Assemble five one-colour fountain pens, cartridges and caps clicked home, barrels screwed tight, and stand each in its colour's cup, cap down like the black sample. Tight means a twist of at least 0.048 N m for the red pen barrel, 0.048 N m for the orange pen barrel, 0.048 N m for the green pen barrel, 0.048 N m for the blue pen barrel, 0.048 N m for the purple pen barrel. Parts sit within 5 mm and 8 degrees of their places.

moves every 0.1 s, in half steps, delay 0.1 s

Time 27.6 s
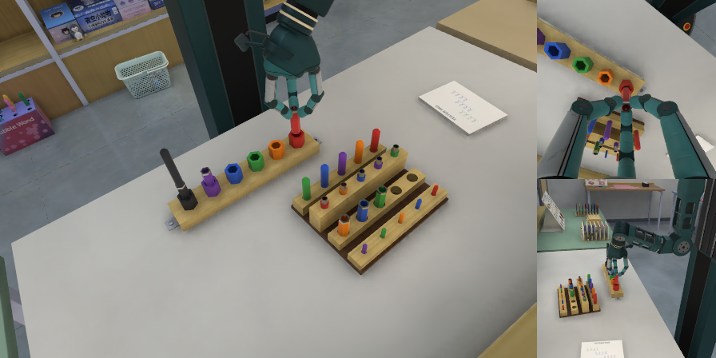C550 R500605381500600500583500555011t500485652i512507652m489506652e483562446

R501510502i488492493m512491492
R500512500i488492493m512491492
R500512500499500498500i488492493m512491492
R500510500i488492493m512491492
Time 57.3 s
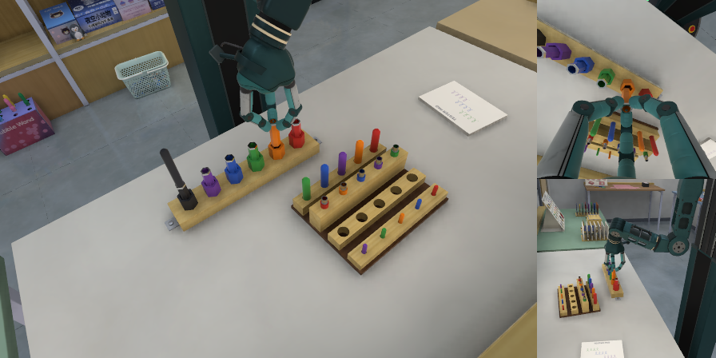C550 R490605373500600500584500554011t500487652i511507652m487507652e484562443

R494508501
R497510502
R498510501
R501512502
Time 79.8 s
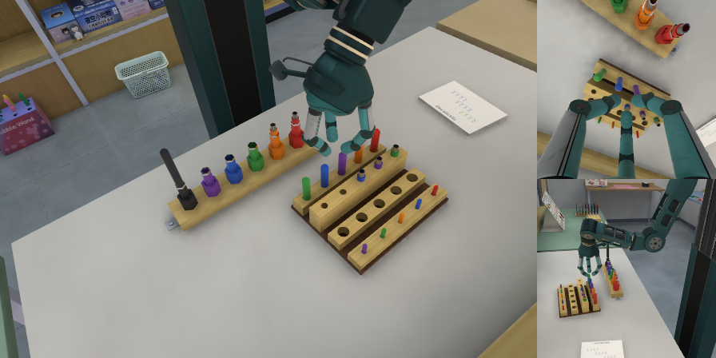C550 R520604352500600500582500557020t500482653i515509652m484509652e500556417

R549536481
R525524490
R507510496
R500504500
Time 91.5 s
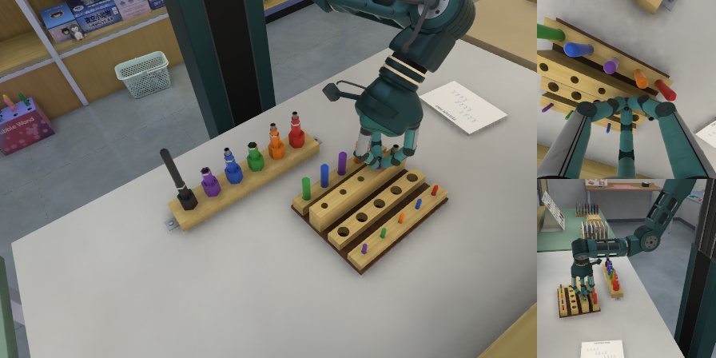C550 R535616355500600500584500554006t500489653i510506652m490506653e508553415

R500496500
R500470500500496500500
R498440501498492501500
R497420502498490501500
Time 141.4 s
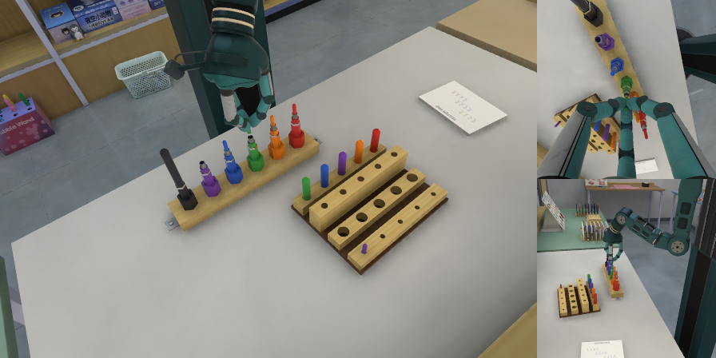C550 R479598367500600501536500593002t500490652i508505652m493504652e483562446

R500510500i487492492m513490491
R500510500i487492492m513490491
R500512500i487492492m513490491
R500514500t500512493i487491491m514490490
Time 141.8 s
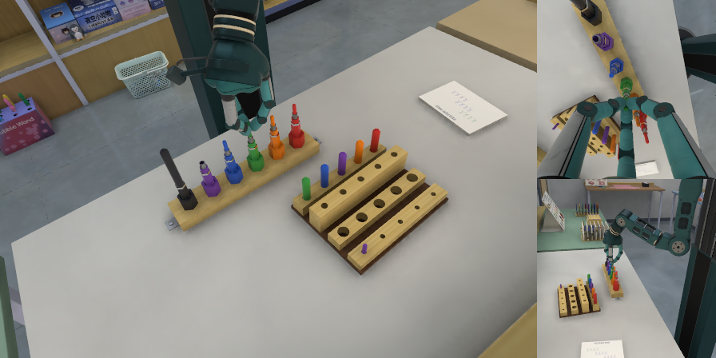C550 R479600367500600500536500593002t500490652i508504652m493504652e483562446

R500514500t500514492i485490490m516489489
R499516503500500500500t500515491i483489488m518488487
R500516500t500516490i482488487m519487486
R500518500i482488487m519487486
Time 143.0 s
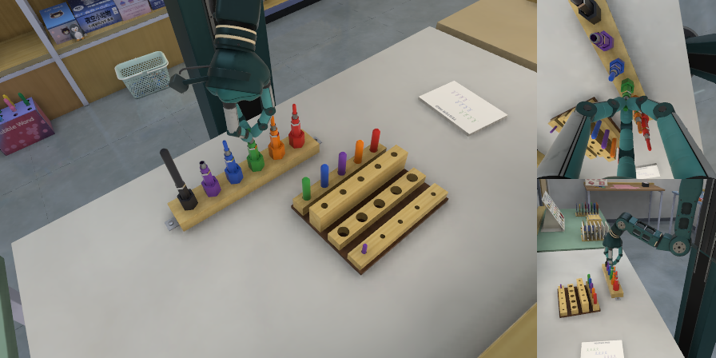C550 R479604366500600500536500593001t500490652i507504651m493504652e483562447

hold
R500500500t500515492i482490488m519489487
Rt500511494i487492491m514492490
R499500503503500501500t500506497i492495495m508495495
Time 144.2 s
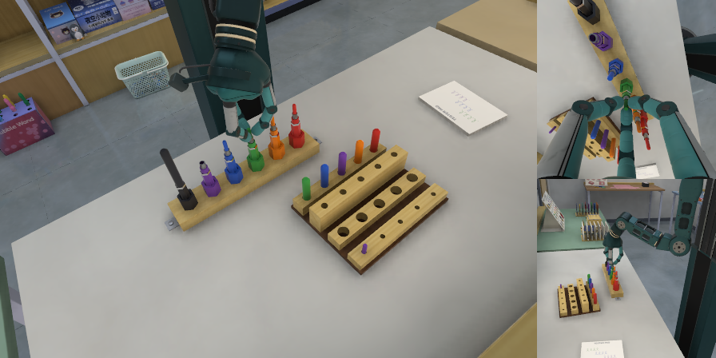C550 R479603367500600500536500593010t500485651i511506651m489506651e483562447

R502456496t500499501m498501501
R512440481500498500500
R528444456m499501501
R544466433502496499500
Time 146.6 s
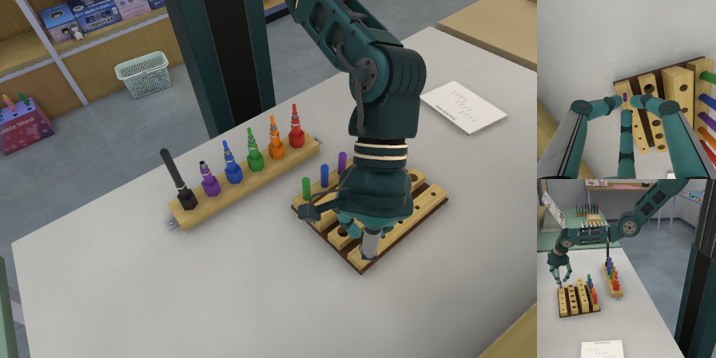C550 R523617318500600500516500599015t500484652i513508652m486508653e503543395

R499510498
R500520496499500498500
R500526496
R501526497t500502500i499499500m503498499
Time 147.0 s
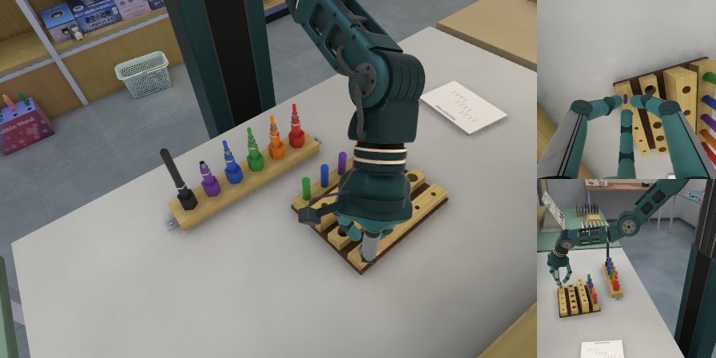C550 R523620317500600500516500599015t500484652i513508652m486508653e504541393

R500518500t500505500i497498500m505497499
R501510502
Rt500505500i496498500m504498500
R500500500t500505500i496498500m503498500
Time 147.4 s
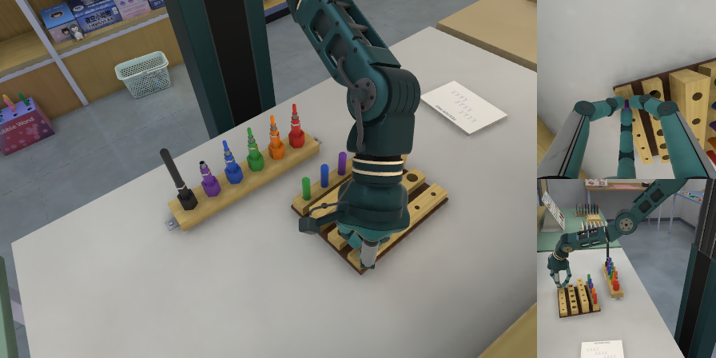C550 R523624317500600500516500599007t500489652i511506652m490506652e504540391

Rt500505500i496498500m504498500
Rt500503498i496498497m504497497
R500496500t500509494i488493492m512493492
R498472501t500515490i480489486m519489486
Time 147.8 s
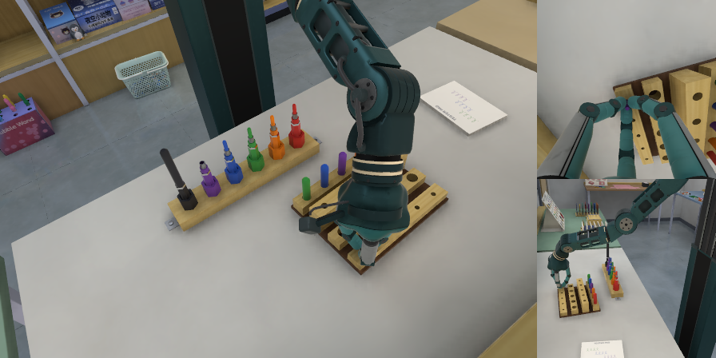C550 R523623317500600500516500599003t500491653i510506652m492505652e504540391

R493444504500504500500t500516490i480488485m520489485
R476434514501514502500t500515491i480489486m519489486
R458438524501524502500
R446452531500530500500
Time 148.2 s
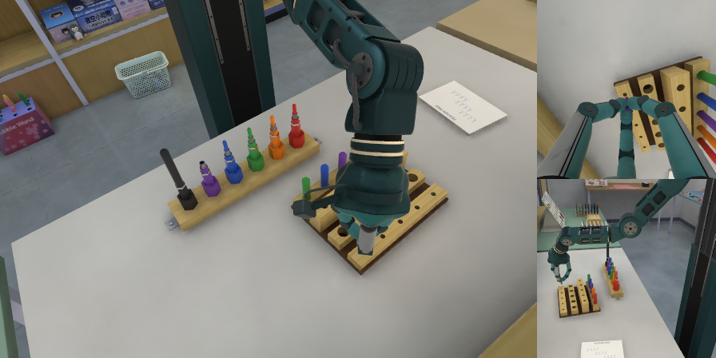C550 R520612319500600500523500597001t500492651i509505651m493504651e501546399

R443466533500534500500
R441476534503536501500
R440480532503536501500
R440484532501538502500
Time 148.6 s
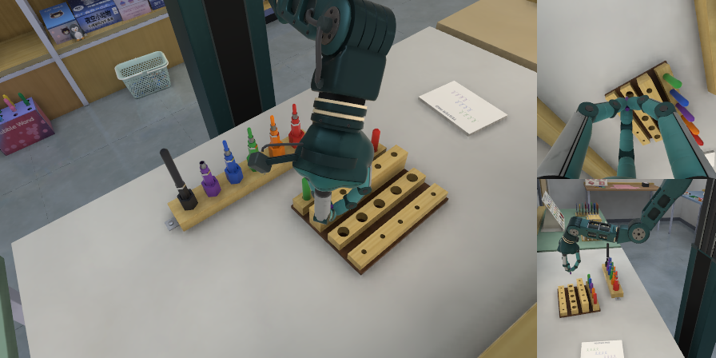C550 R508605326500600500546500589001t500492651i509505651m493504651e496551405

R439486535501538502500
R439486535501536502500
R438486533500536500500
R440486532500536500500
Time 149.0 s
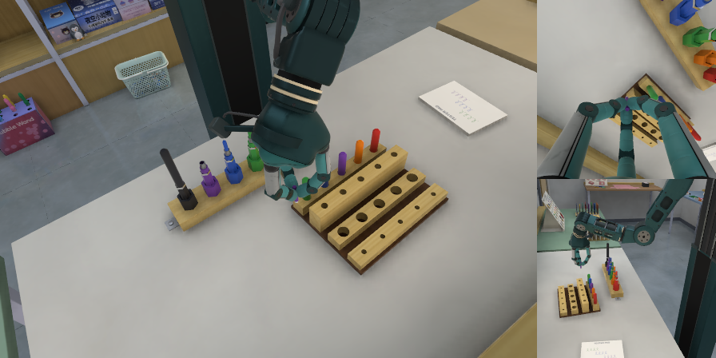C550 R495602333500600499568500573001t500492651i509505651m493504651e491554410

R441486534503536501500
R439486535503536501500
R438486533501536502500
R440486532501536502500
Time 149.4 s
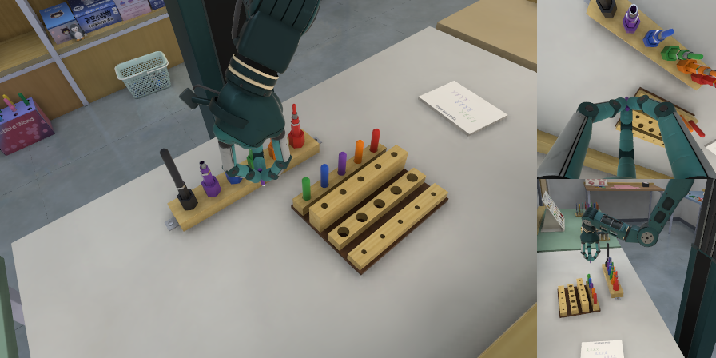C550 R482599340500600500586500552001t500492651i509505651m493504651e487556414

R443488533500536500500
R443488533500534500500
R445488532503534501500
R448490530503532501500
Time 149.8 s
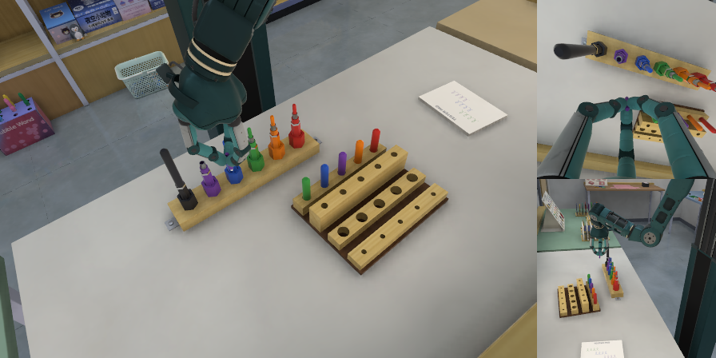C550 R469596347500600499596500528001t500492651i509505651m493504651e484557416

R451494526501530502500
R458500524501524502500
R469506518500518500500
R483508510500510500500
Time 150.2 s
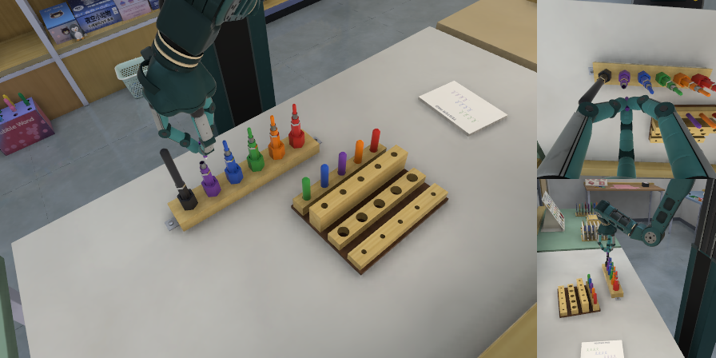C550 R460595352500600500600500508001t500492651i509505651m493504651e481557417

hold
hold
hold
hold
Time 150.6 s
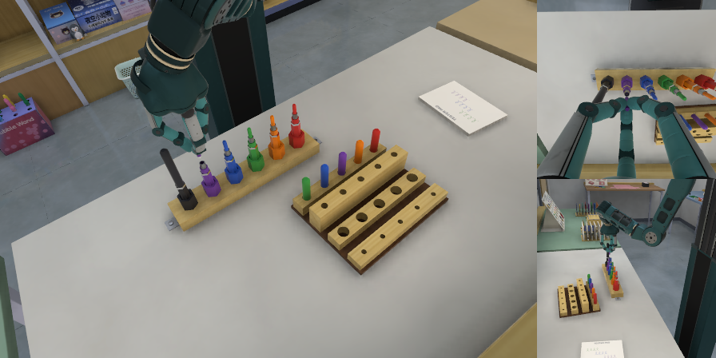C550 R458596353500600500600500505001t500492651i509505651m493504651e481558417

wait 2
R500502500
R502506499
R502508499
R500510500i480489486m519490487
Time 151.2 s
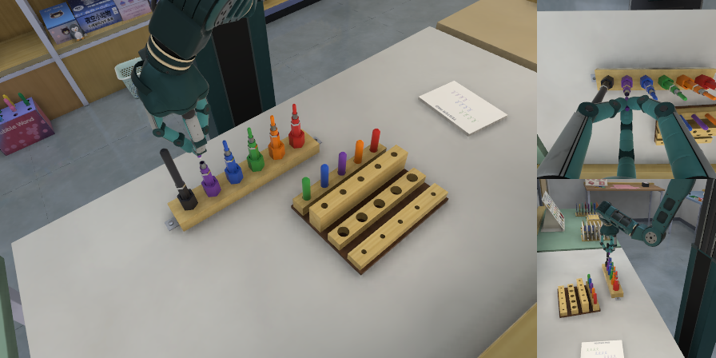C550 R458597353500600500600500505001t500492651i509505651m493504651e481558417

R500510500
R500512500
R500512500
R500512500
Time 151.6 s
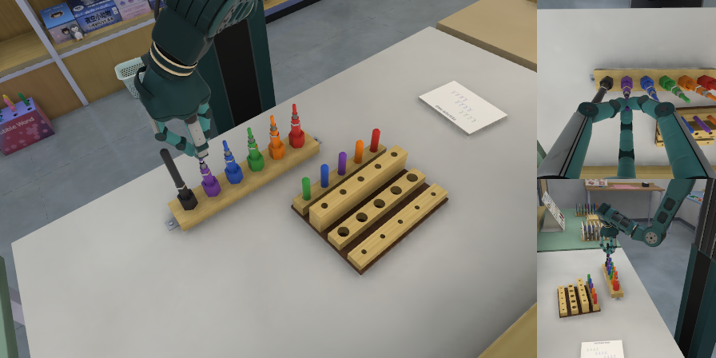C550 R458599353500600500600500505001t500492651i509505651m493504651e481558418

R500512500
R501512502
R501512502i480489486m519490487
R500516500i480489486m519490487
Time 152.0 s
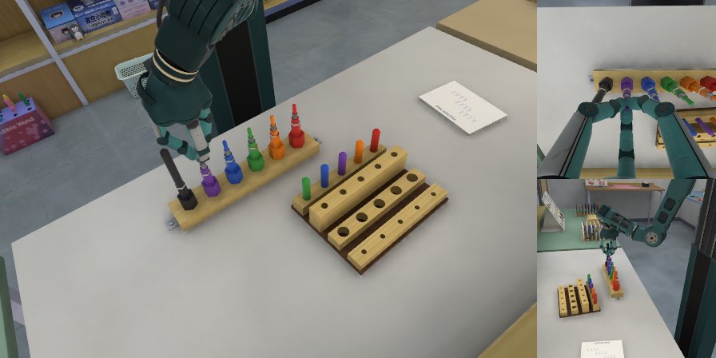C550 R458601353500600500600500505001t500492651i509505651m493504651e481558418

R500518500i480489486m519491487
R500516500i480489486m519491487
R501518502i480489486m519491487
R501522502m519491488
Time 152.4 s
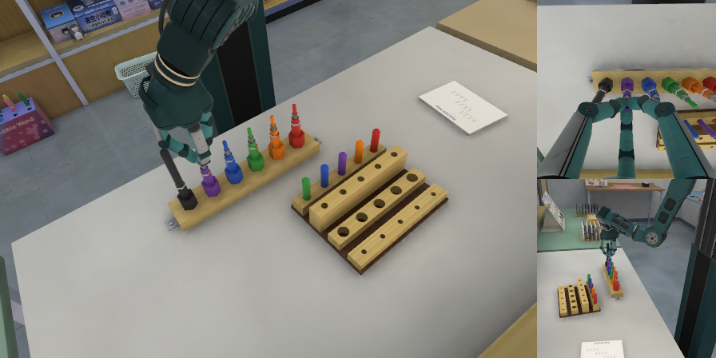C550 R458603353500600499600500505001t500492651i509505651m493504651e481558418

R501524502i480489487m519491488
R499500498500500500500i481489487m519489487
R499494498500500500500
hold
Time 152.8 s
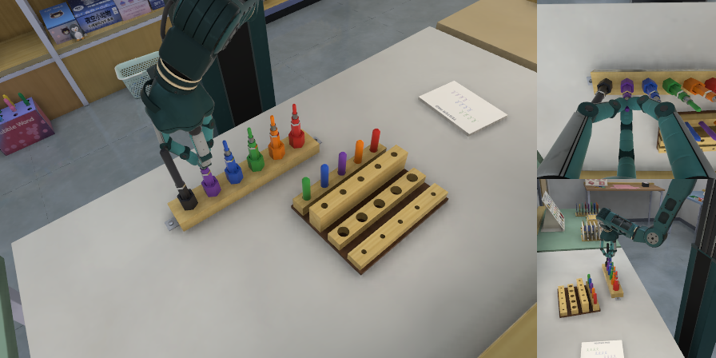C550 R458603353500600499600500505001t500492651i509505651m493504651e481558419

R501500502
R501498502500500500500
hold
hold
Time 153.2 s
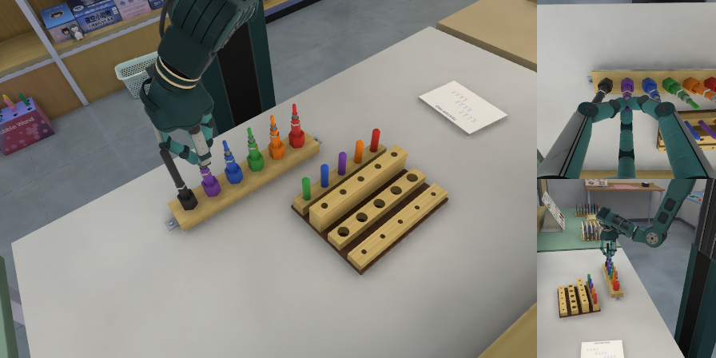C550 R458603353500600499600500505001t500492651i509505651m493504651e481558419

hold
R500500500502500499500t500510495i487492492m513493492
R501498502t500502499i497498498m503498498
Rt500499500i501500500m499500500
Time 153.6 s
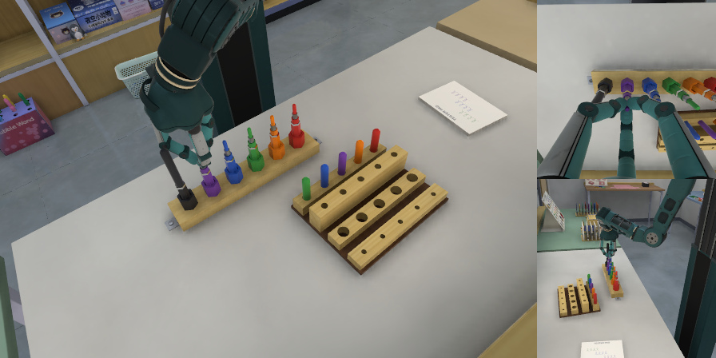C550 R458603353500600500600500505002t500491652i509505651m493504651e481558418

R501498502t500499500i501501500m499501500
Rt500498500i501501500m499501500
R500498500t500498499i502501499m498501499
R500494500t500497499i502501499m498501499
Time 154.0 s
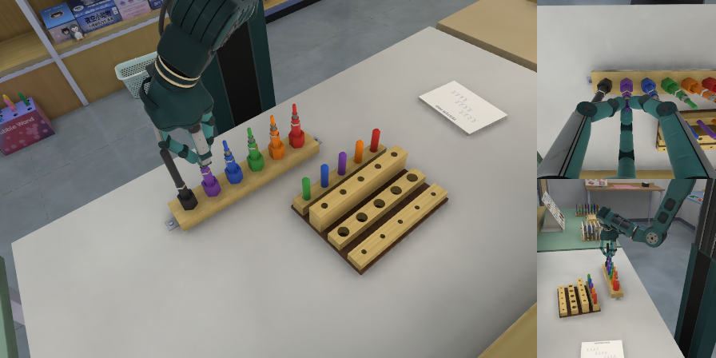C550 R458603353500600500600500505007t500489652i511506652m490505652e481558418

R500486500i502501500m497501500
R501466497t500497501m497502501
R506444490500496500500t500495501i503502501m495503501
R520440467502486499500t500495501i504502501
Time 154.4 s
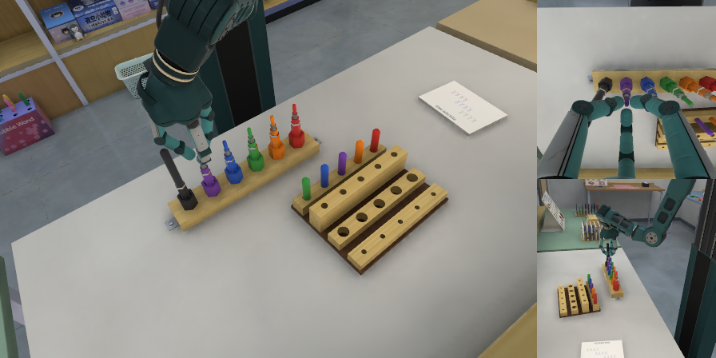C550 R459598353500600500600500505012t500486652i513507651m488507651e481557416

R538452446502478499500
R554476446500470500500m498501501
R563498461500466500500t500499500
R568510486500464500500
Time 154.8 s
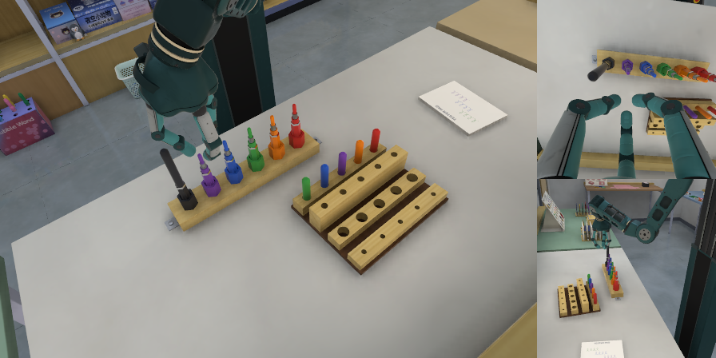C550 R467590343500600501597500523021t500481652i516509652m484509652e484554409

R572512509500464500500
R573514527500464500500
R575516533499464498500
R575518533499464498500
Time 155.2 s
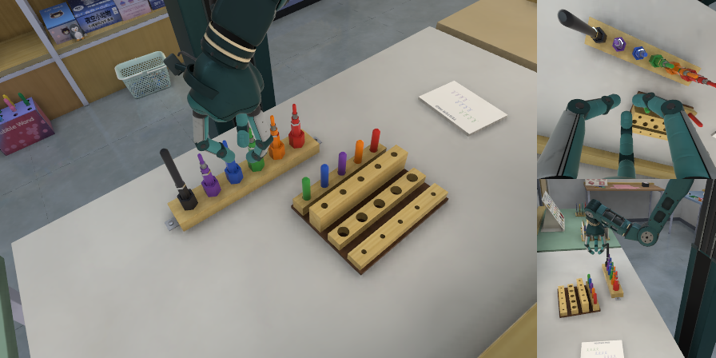C550 R483592345499600501588500548022t500481652i516509652m483510653e489557416

R575518533499464498500
R576518535500464500500
R576516535500464500500
R574516536500466500500
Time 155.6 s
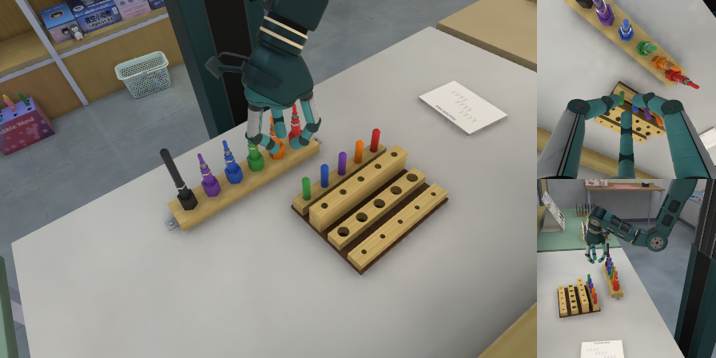C550 R499596353499600501572500570022t500481652i516510652m483510653e491559425

R573516534501464497500
R575518533501464497500
R575518533501464497500
R573518534500466500500
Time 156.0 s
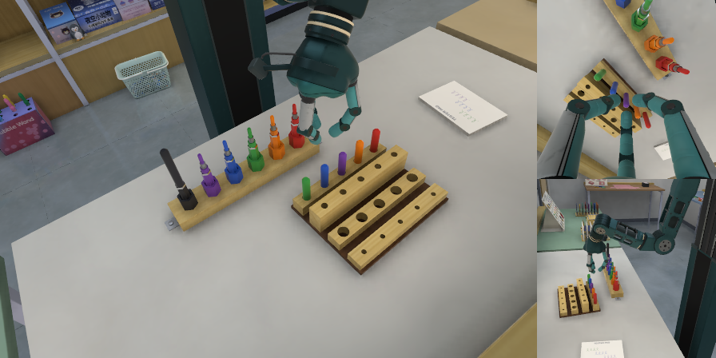C550 R515600360499600500551500586022t500481652i516510652m483510653e492561431

R572518532500466500500
R569518532502468499500
R564518530501470497500
R553518525499474498500
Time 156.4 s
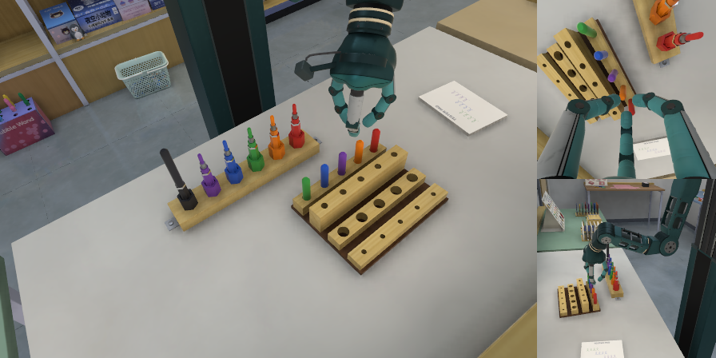C550 R530603367499600501528500596022t500481652i516510652m483510653e494561433

R542520520500480500500
R524516509502488499500
R508510502501496497500
R500504500
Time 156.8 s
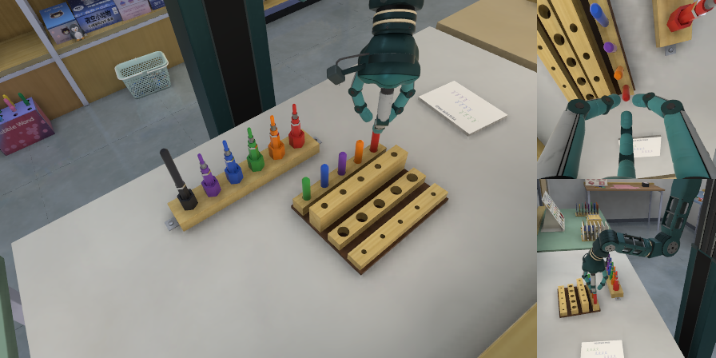C550 R537607371499600501516500599022t500481652i516510652m483510653e495561434

R498502501
hold
hold
hold
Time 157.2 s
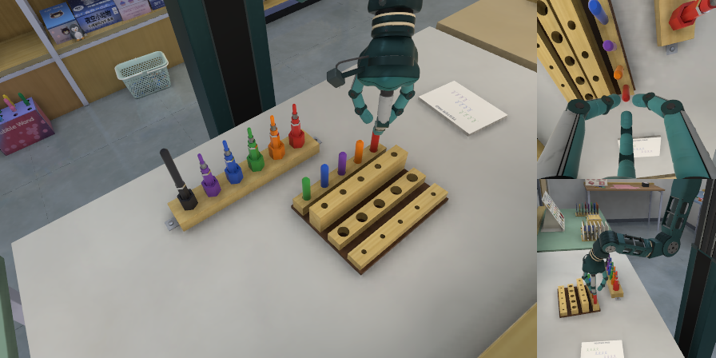C550 R537608371500600500516500599022t500481652i516510652m483510653e494561434

R499510498
R496522498
R495530499
R497528499t500502500i498499500m503498500
